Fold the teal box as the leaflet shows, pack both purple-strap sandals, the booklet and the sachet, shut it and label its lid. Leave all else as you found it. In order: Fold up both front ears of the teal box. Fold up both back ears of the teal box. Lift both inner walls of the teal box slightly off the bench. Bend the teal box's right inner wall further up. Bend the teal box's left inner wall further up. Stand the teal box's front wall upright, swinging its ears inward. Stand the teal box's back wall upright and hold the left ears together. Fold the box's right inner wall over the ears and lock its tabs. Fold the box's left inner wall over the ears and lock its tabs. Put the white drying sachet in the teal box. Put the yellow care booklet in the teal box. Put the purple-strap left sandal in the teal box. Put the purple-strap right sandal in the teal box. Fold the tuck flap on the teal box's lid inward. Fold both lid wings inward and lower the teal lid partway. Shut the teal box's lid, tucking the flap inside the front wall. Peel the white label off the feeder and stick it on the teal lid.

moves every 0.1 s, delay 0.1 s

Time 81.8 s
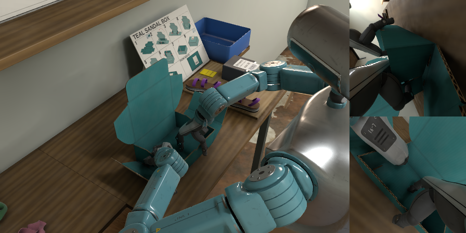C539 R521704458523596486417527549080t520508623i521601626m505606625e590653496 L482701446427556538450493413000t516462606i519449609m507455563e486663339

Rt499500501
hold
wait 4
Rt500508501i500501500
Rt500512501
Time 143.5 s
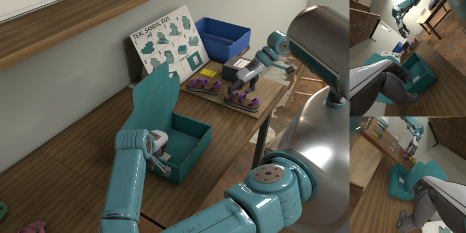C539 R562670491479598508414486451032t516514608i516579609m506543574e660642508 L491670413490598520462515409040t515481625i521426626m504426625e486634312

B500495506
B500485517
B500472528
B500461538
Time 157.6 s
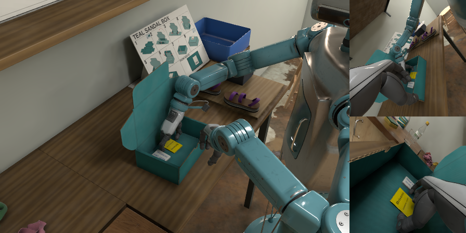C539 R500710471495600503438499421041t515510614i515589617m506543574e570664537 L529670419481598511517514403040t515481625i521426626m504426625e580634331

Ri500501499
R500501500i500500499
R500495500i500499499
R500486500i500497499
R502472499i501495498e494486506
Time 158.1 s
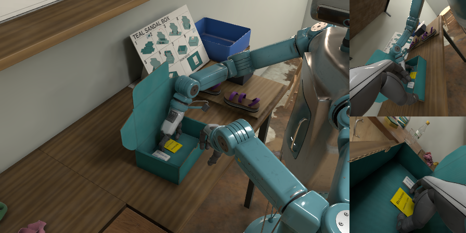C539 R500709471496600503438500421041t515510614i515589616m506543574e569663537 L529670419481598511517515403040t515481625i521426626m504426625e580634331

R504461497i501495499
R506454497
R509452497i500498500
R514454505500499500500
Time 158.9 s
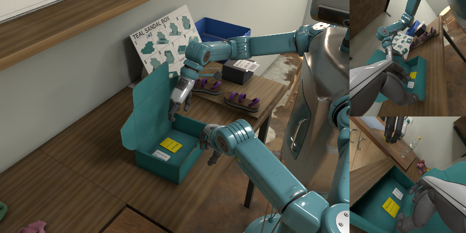C539 R512678479492600502441497419038t515510614i515583614m506543574e573653554 L529670418481598511517515403040t515481625i521426626m504426625e580634331

R536492546498496503500
R535492546499496504500e542495547
R535493547499495504500
R535493547498495503500
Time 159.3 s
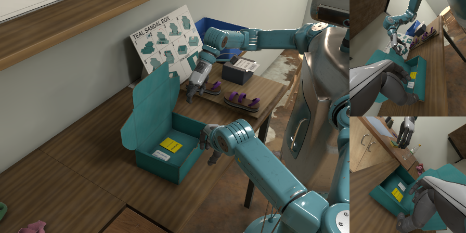C539 R526674498485599500446491416038t515510614i515583614m506543574e591652574 L529670419481598511517515403040t515481625i521426626m504426625e580634331

R535493547498495503500
R535492546499496503500
R533493543499496503500
R520496527
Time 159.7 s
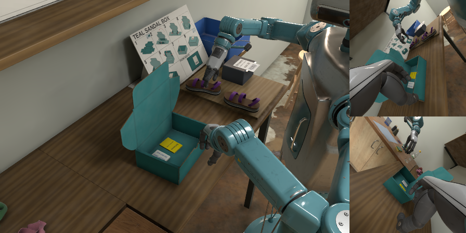C539 R541670518480598496452487413038t515510614i515583614m506543574e615645588 L529670419481598511517515403040t515481625i521426626m504426625e580634331

R507499511
R500500501500500500500
R499500500
B500501499
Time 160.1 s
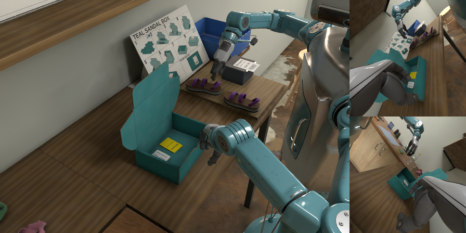C539 R545670522479598495454486413038t515510614i515583614m506543574e619643589 L529670418481598511518515403040t515481625i521426626m504426625e580634331

B500507496
B501517491
B502529485
B503540479
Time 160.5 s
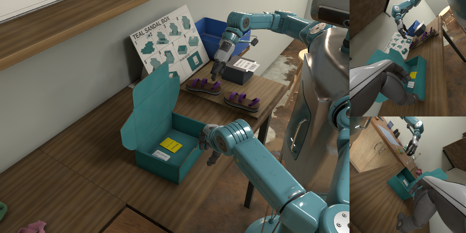C539 R545670520478598496452485414038t515510614i515583614m506543574e621643583 L527670416481598511516514402040t515481625i521426626m504426625e575634326

B504549474
B504556470
B505561468
B505564467
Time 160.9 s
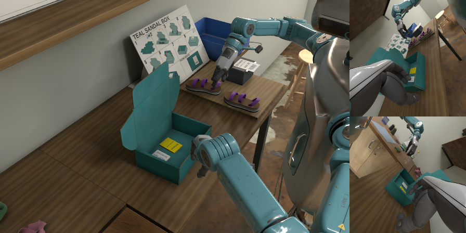C539 R545670505478598497445486418038t515510614i515583614m506543574e626643561 L519670404482598513507514401040t515481625i521426626m504426625e558634308

B505563466
B505561467
B505556470
B504549474
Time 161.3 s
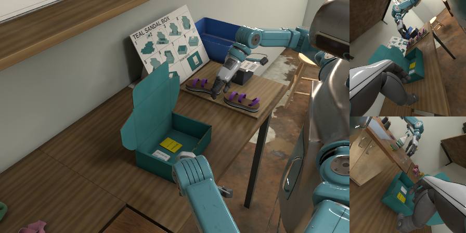C539 R543670487478598500437486424038t515510614i515583614m506543574e630643535 L507670389484598515497514401040t515481625i521426626m504426625e536634291

B503541478
B502531483
B501519490
B500507496
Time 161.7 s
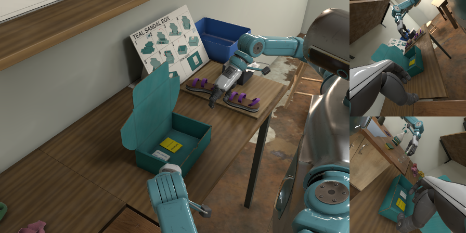C539 R541670476478598501432486428038t515510614i515583614m506543574e631643521 L499670381485598516491515401040t515481625i521426626m504426625e525634283

hold
hold
hold
hold
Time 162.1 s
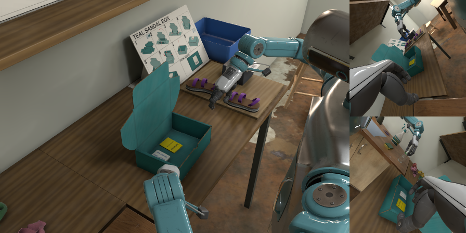C539 R542670477478598501432486428038t515510614i515583614m506543574e631643522 L499670381485598516491514401040t515481625i521426626m504426625e525634283

hold
hold
hold
Rt500498502i500503503m500500504
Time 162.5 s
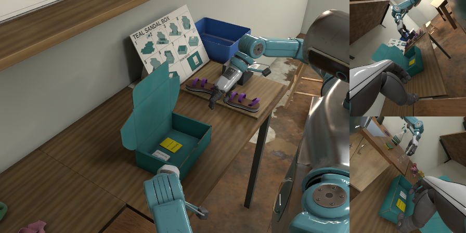C539 R542670477478598501432486428038t515510614i515583614m506543574e631643521 L499670381485598516491514401040t515481625i521426626m504426625e525634283

Rt501492507i501511509m499502520
Rt500485510i504518510m498522542
Rt499482507i505518506m498555545
Rt500487503i505509502m499554530
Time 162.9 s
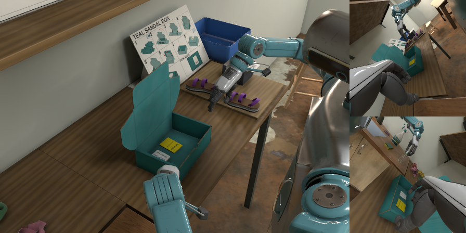C539 R542670476478598501432486428061t516499622i517598624m505552606e631643521 L499670381485598516491515401040t515481625i521426626m504426625e524634283

Rt502492500i503504500m500541510
Rt500496500m500520500
hold
hold
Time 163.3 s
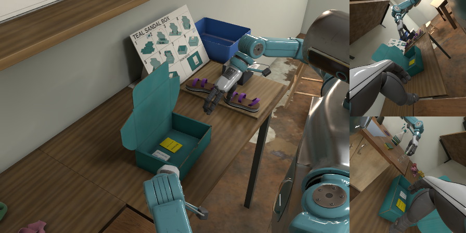C539 R542670476478598501432486428096t516488623i521605624m504604626e631643521 L499670381485598516491515401040t515481625i521426626m504426625e524634283

R508501513500510499500t499504501i500498501m500497500
R517502528500520498500t500509501i500492501m500490500
R525502542501530497500t500514501i500489501m500488500
R529503550501536496500i500488500m500488500
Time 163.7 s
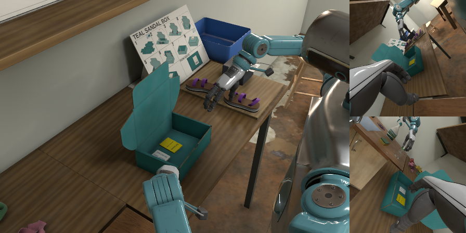C539 R546670484481598505419487443091t515494624i521600626m504600625e643634521 L499670381485598516491515401040t515481625i521426626m504426625e524634283

R531503553501539496500t500510501i500494501m500497500
R531503553501539496500t500501500i500499500m500499500
R531503554500539495500t500505500i500498500m500498500
R531504555500539495500t501517499i500489500m500493500e519479487
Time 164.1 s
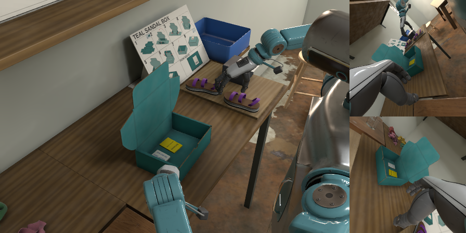C539 R560672507493599514400493496074t515504625i521592626m504593625e660617514 L499670381485598516491515401040t515481625i521426626m504426625e525634282

R531504555501539495500t500499500i500501500m500498500e513488491
R529506552502537496500i500501500
R522515538501528497500m500502500
R513522523501517498500
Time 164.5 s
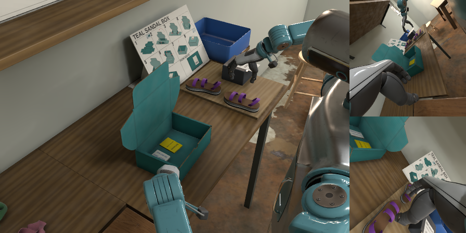C539 R573674530507599515412499548069t515506625i521590626m504590625e663613511 L499670381485598516491515401040t515481625i521426626m504426625e525634283

R505517510501508499500
R501507503
hold
hold
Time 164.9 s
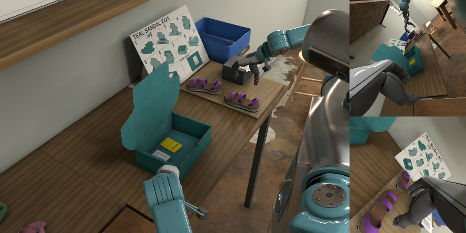C539 R576680534510598515418499557072t515503625i521590626m504591625e662614512 L499670381485598516491514401040t515481625i521426626m504426625e525634283

R495508500
R490518501
R487526502
R487530502
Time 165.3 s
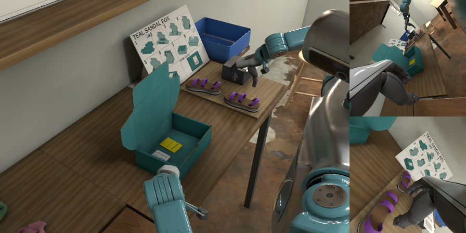C539 R573685534510598515418500557072t515503625i521590626m504591625e658619515 L499670381485598516491515401040t515481625i521426626m504426625e525634283

R491529501
R495526500
R498523500
R500521500
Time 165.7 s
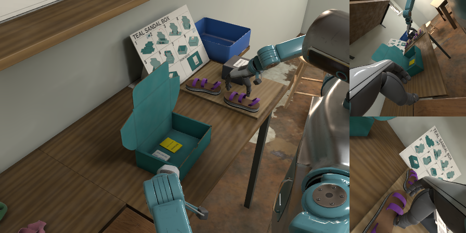C539 R569696534510598515418500557072t515503625i521590626m504591625e654626517 L499670381485598516491514401040t515481625i521426626m504426625e525634283

R500513500
hold
R501502500499500499500
R501502500
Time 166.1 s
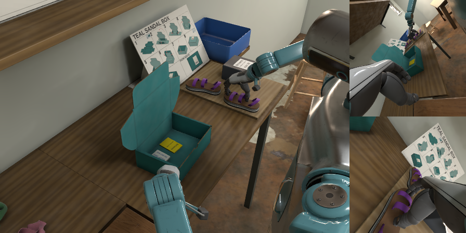C539 R569700534509598515418499557072t515503625i521590626m504591625e654627518 L499670381485598516491515401040t515481625i521426626m504426625e525634283

hold
Rt500501500i500499500m500497500
Rt500507500i500493500m500492500
Rt500510500i500490500m500488500
Rt500510500i500489500m500488500
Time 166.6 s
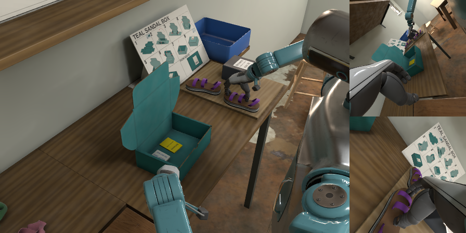C539 R569701534509599514418499557066t515507625i521589626m504586625e654627518 L499670381485598516491515401040t515481625i521426626m504426625e525634283

Rt500510500i500489500m500488500
Rt500509500i501489500m500489500
Rt500509500i501489500m500495500
Rt500497500i500488500m500501500
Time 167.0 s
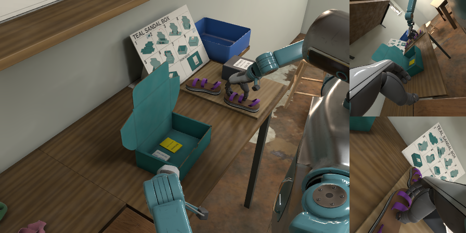C539 R569700534509599515418499557046t515515625i521580626m504574626e654627518 L499670381485598516491515401040t515481625i521426626m504426625e525634283

Rt500502499i500499499m500497499
Rt500509498i500499499m500494498
Rt501517497i500497499m500492498
Ri500495499
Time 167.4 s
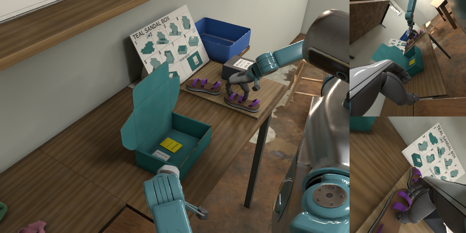C539 R569701534509599514418499557043t516517624i521576625m504574626e654627518 L499670381485598516491515401040t515481625i521426626m504426625e525634283

Rt500515498i500492499m500490498
Ri500491499m500489497
hold
hold
hold
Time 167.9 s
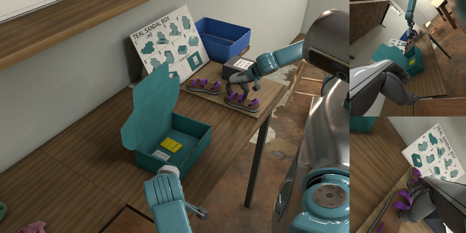C539 R569700534509599515418499557037t516520624i521573625m504572626e654626518 L499670381485598516491515401040t515481625i521426626m504426625e525634283

hold
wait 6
R501495500
R501488500
R500478501
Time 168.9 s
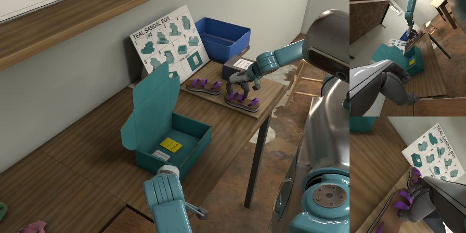C539 R570698534510599514418500557035t516521624i521572625m504572626e654626517 L499670381485598516491514401040t515481625i521426626m504426625e525634283

R500471500
R499464499
R498459498500499500500
R491460491500493500500
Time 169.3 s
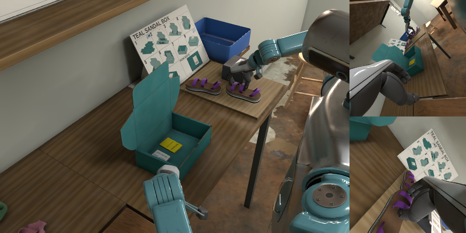C539 R569684534510599514418500557033t516523624i521571625m504571625e657621516 L499670381485598516491515401040t515481625i521426626m504426625e525634283

R482465481500486500500
R470479469500478499500t498509498m500491497
R462492461500472500500
R458500457500469500500
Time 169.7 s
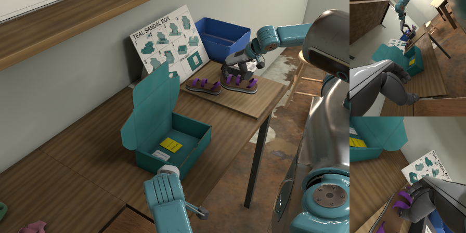C539 R558674522505598517405500530031t515524623i521570625m504570625e650628519 L499670381485598516491514401040t515481625i521426626m504426625e525634283

R457501455500468500500
R457502455500468500500e454534506
R458502456499468500500
R457501456499469500500
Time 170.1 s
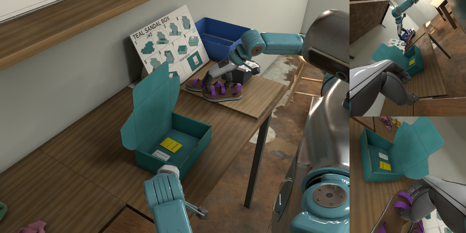C539 R539675503498598517401500483029t515525623i521570625m504569625e631642521 L499670381485598516491514401040t515481625i521426626m504426625e524634283

R458502456500469500500
R458501456500468501500
R458501456500468501500
R457501456500468500500t500506500
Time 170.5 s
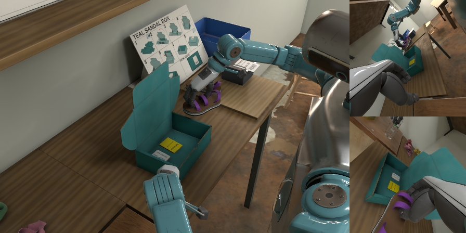C539 R521675484490599514420500440029t515525623i521570625m504568625e607651517 L499670381485598516491514401040t515481625i521426626m504426625e524634283

R457502456500468500500
R457501456500468501500
R459503458500469501500t501508499
R465511466500475501500t501512497i500494499m500490497
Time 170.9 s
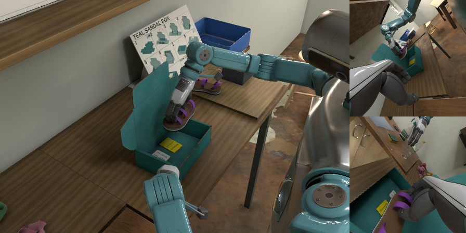C539 R502676466485599507456500410030t515524624i521569625m504568625e581651504 L499670381485598516491514401040t515481625i521426626m504426625e524634283

R472520476500481501500
R482527488500490501500
R492530498
R498529502
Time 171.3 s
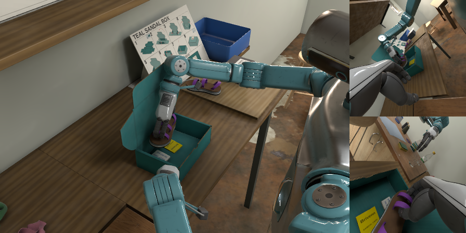C539 R494687459484599504472500404027t516526623i520569624m504567625e573654495 L499670381485598516491514401040t515481625i521426626m504426625e524634283

R500526501
R500524500t499510498
R500522501
R500518501e502504500
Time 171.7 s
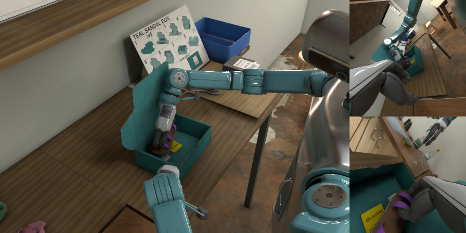C539 R494697459483599505472500404028t516525623i520569625m504567625e574659494 L499670381485598516491515401040t515481625i521426626m504426625e524634283

R500514500
R500507500
R501504500
hold
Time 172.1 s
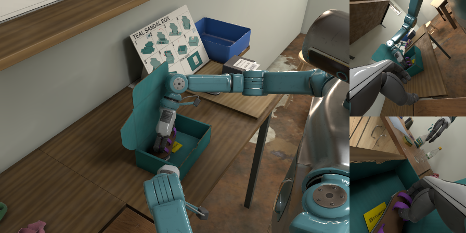C539 R494700459483598504472499404028t516526623i520569625m504567625e575659494 L499670381485598516491515401040t515481625i521426626m504426625e525634283

hold
Rt499507499i500495499m501493497
Rt500502500i500498500m500497499
Rt500499500i500500499m500499500
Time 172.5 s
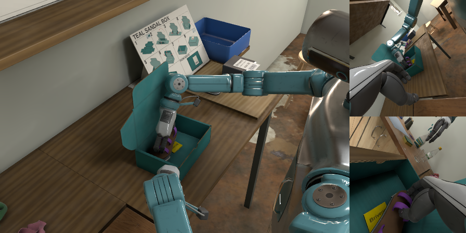C539 R494700459483598504472499404028t516527622i520570625m504569625e575659494 L499670381485598516491515401040t515481625i521426626m504426625e525634283

Rt500498501i500501500m499500500
Rt500497501i500501500m500501500
R500502500t500497500i500502500m500502499
Rt499492501i500506500m500506499
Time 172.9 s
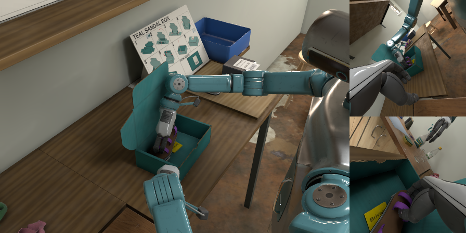C539 R494701459483598504472499404032t516524622i520572625m504571626e575659494 L499670381485598516491514401040t515481625i521426626m504426625e524634283

Rt499483502i500514501m500516499
Rt499476502i501520501m501520499
Rt499478500i501519500m501513500
Rt500494500i501514499m500504500
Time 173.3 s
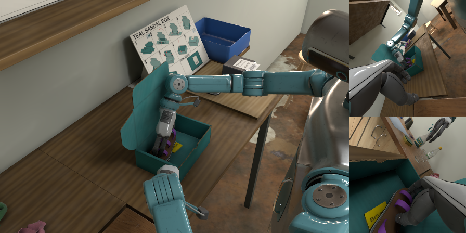C539 R494701459483598504472499404072t515503624i521589626m504589625e575659494 L499670381485598516491515401040t515481625i521426626m504426625e524634283

Rt500503500m500498500
Rm500498500
Rt500504500i501500499
Ri500499500
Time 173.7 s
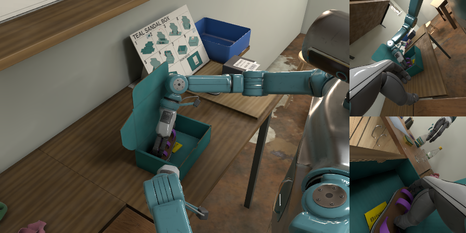C539 R494701459483598504472500404072t515505624i521596624m504588625e575659494 L499670381485598516491515401040t515481625i521426626m504426625e524634283

Ri500492501
Rt501508500i500491501m500497500
Rt501515500i500487501m500495500
Rt500499500i500495500m500500501
Ri500497500m500502500
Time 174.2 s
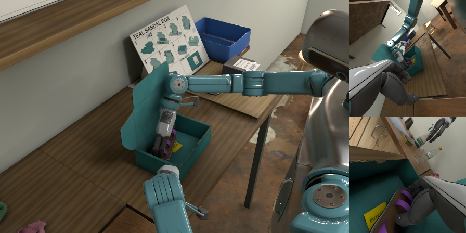C539 R494701459483598504472499404057t516514624i521588625m504584625e575659494 L499670381485598516491515401040t515481625i521426626m504426625e524634283

Rm500503500
hold
hold
Ri500499501
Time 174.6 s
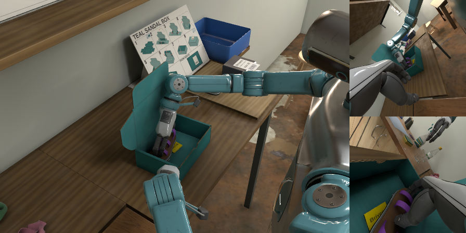C539 R494701459483598504472499404066t515506624i521587626m504587625e575659494 L499670381485598516491515401040t515481625i521426626m504426625e525634283

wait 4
Ri500499500
R500500500t500497500i500502500m500503500
R500495500
R500487500i500503499
R501476499
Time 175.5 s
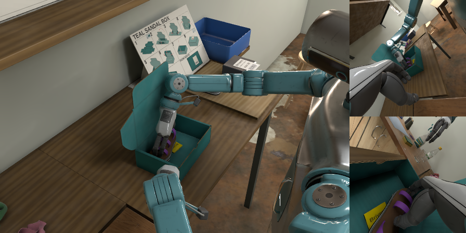C539 R494698459483598505472500404071t515504624i521589626m504590625e574658494 L499670381485598516491514401040t515481625i521426626m504426625e524634283

R504468498i500501500
R511461499500501500500
R518459505500503500500
R526470524500509500500
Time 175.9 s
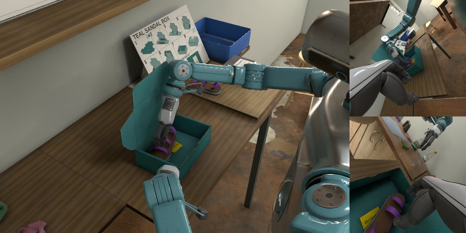C539 R498683460483598505470500405072t515503624i521590626m504590625e576653499 L499670381485598516491515401040t515481625i521426626m504426625e524634283

R532484542500514499500
R536494553500517499500
R537496555499518500500e552496531
R537496554499518500500e553492527
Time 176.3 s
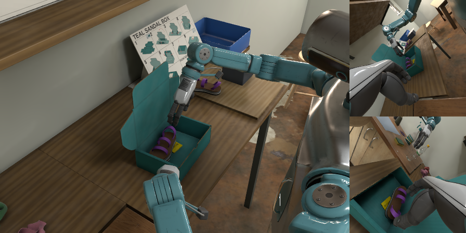C539 R513678480485598509448500414072t515503624i521590626m504590625e596652513 L499670381485598516491515401040t515481625i521426626m504426625e525634283

R536495554500518499500
R536495555500518499500
R535496555500518500500
R532496557500521500500
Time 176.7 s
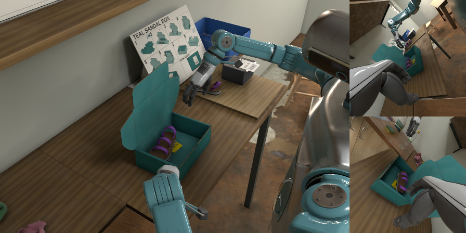C539 R528676504487598512427499431072t515503624i521590626m504590625e618648520 L499670381485598516491515401040t515481625i521426626m504426625e525634282

R527496559500524499500
R518497561500530499500
R510497562501535500500
R504498562501538500500
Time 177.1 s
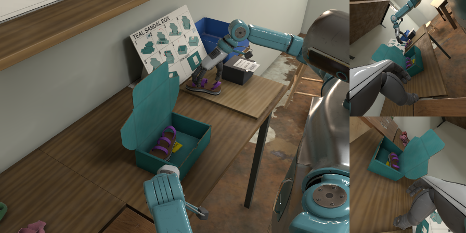C539 R537675529494599516405500468072t515503624i521590626m504590625e631642521 L499670381485598516491515401040t515481625i521426626m504426625e525634282

R500498562500540500500
R498498562500540500500
R497501558501538500500
R498511543501529500500
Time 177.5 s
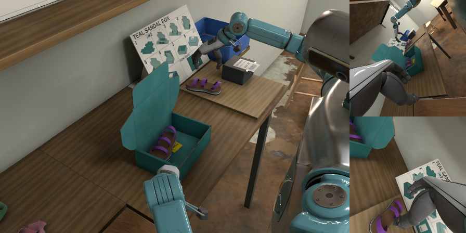C539 R538674555504599516403500525072t515503624i521590626m504590625e626642522 L499670381485598516491514401040t515481625i521426626m504426625e524634283

R498520526501518500500
R499516512
R499507503501502500500
Re501497501
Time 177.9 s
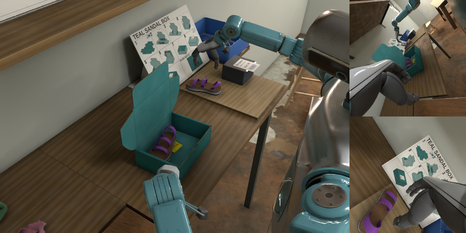C539 R538680563507599515408500540072t515503624i521590626m504590625e623645521 L499670381485598516491514401040t515481625i521426626m504426625e524634283

hold
hold
R495508499
R490517499
